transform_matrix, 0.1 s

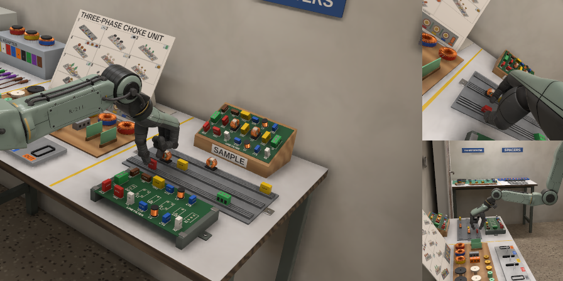R 593 214 52, 4 1 -100, 91 40 4, 11, tips 20 34 148, 20 78 150, 8 52 89, -13 48 79. Base. Camera 213 -753 628, 44 78 -45, 89 -43 12
matrix: -0.404 0.914 0.037 0.593 0.915 0.404 0.013 0.214 -0.003 0.039 -0.999 0.052; gripper: 0.011; thumb: 0.020 0.034 0.148; index: 0.020 0.078 0.150; middle: 0.008 0.052 0.089; ring: -0.013 0.048 0.079
base: 0.000 0.000 0.000

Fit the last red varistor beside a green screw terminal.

matrix: -0.406 0.913 0.046 0.593 0.914 0.406 0.017 0.214 -0.003 0.048 -0.999 0.041; gripper: 0.005; thumb: 0.020 0.038 0.148; index: 0.021 0.072 0.150
